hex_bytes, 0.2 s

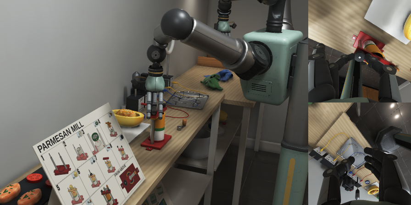R 393 377 2285, -1 100 0, 56 0 -83, 24, tips 0 -22 144, 23 20 146, 0 20 146, -23 19 146. L 24 532 1575, 0 100 -1, -4 1 100, 21, tips 0 21 144, 23 -88 141, 0 -18 146, -23 -88 141. Base. Camera 697, 1 30 95, 100 -5 0

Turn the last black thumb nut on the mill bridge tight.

800800800800800800CF98008008008008008008008008008008008008008008008007F9D20F25800800800800800800800800800800810807800800800
